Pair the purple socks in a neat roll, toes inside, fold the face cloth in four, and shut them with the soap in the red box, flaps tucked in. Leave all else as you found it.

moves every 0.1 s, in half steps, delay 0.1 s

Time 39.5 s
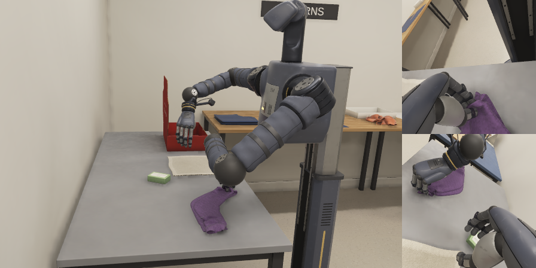C514 R489607628500600500490500401040t515519624i521574625m504575626r487575621l472576610e543541706 L531641584495600495432493427002t515462626i521444626m504447626r488453622l472451609e521588493

L489472485522500480500i500509498m500506499
L485464483528500476500t502479493i499511496m501505497
L484464481528500474500t504463484i498517492m501508495
L480468480526500474500t506452474i497523488m501512492
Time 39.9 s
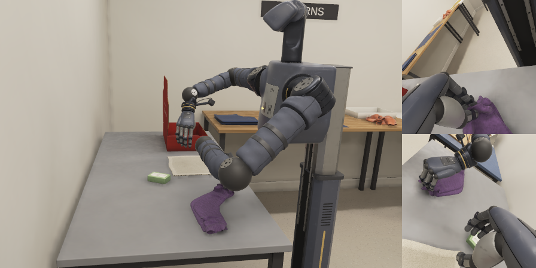C514 R489607628500600500490500401040t515519624i521574625m504575626r487575621l472576610e543541706 L528635582510599512433515427000t515464625i521448626m504449626r488453622l472451609e525588486

L476474476526500476500
L474482472528500476500
L473490468528500474500
L471500466526500474500m496514492
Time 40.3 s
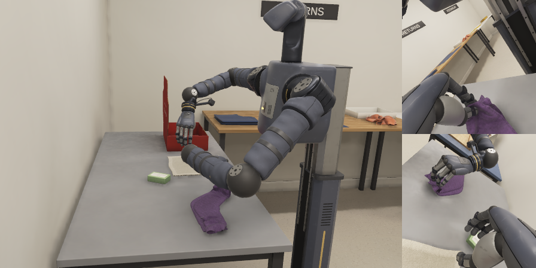C514 R489607628500600500490500401040t515519624i521574625m504575626r487575621l472576610e543541706 L524629577529590532439543434000t517460625i523446627m509447627r488453622l472451609e530591480

L471510466526500476500
L471520468526500476500
L471528470524500476500
L476536474515500485500
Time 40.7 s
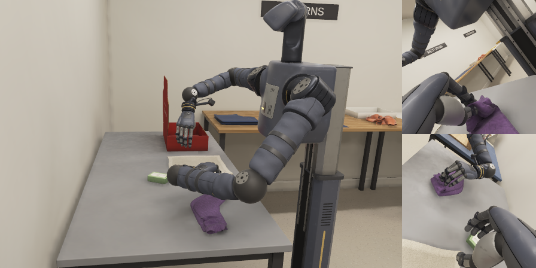C514 R489607628500600500490500401040t515519624i521574625m504575626r487575621l472576610e543541706 L518632570545575549450566445000t517460625i523445627m508447627r488453622l472451609e535595481

L480538478
L489524487500502500500
L498510496
hold
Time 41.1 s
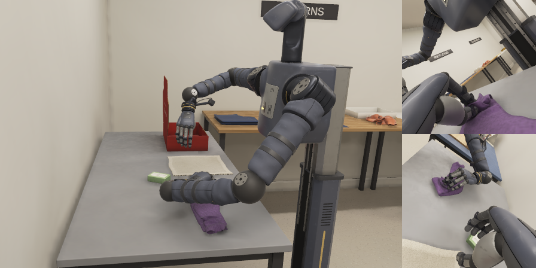C514 R489607628500600500490500401040t515519624i521574625m504575626r487575621l472576610e543541706 L514638566548570552453571448000t517460625i523445627m508447627r488453622l472451609e535598485

hold
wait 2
L500498500t504458476i496526487
L500496500t502470484i497516493m496509494r499495500l499495501
L500494500t499494495i498499498m497497497r500490500l499487501e496494494
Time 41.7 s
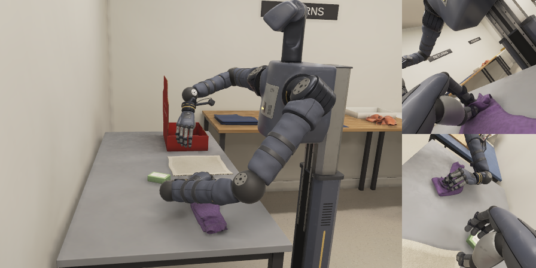C514 R489607628500600500490500401040t515519624i521574625m504575626r487575621l472576610e543541706 L515638567548571552452571448000t517460625i523445627m508447627r488453622l472451609e534597485

Lt499513499i499489499m498487499r499481500l500481500
L500496498t500517500i500485499m499486499r500486500
L496492494t500519501i500488499m499488500r501491499l501493499
L478476476t499508501i500496499m499495500r501495500l501496499
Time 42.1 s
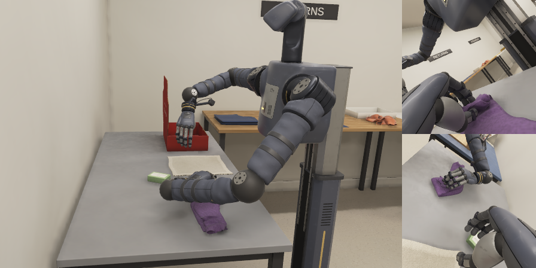C514 R489607628500600500490500401040t515519624i521574625m504575626r487575621l472576610e543541706 L514637566548571552452571448017t515468623i521435626m505436625r487437622l472434610e534597485

L461460459498500502500t500501501i500501500m500499501
L471454468493500507500m500501500
L493456491487500513500t500498500l500499500
L506466505479500518500
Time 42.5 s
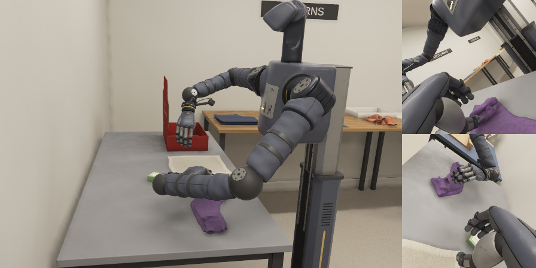C514 R489607628500600500490500401040t515519624i521574625m504575626r487575621l472576610e543541706 L509629560546573550451568446029t515475625i521431625m504431626r488432622l472430609e532593481

L509474511476500522500e490468471
L511480513476500522500e486468477
L513484513476500522500
L515490517476500522500
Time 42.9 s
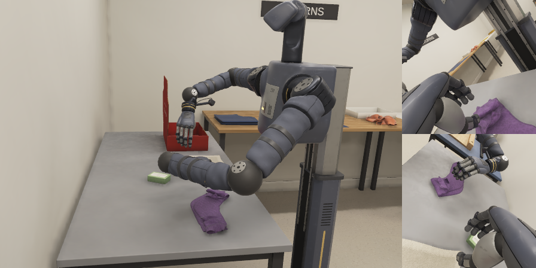C514 R489607628500600500490500401040t515519624i521574625m504575626r487575621l472576610e543541706 L510624562534587536441549436027t515474624i521432626m504432625r488432622l472430609e529586475

L520494520476500522500
L522496522476500522500
L522500524476500522500
L522500524476500522500
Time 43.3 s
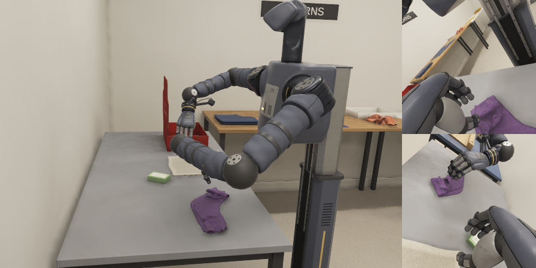C514 R489607628500600500490500401040t515519624i521574625m504575626r487575621l472576610e543541706 L513623565518597519435526429027t515474624i521432626m504432625r488432622l472430609e526581474

L522500524476500524500
L522502524476500524500
L522502524478500520500
L513500515487500513500
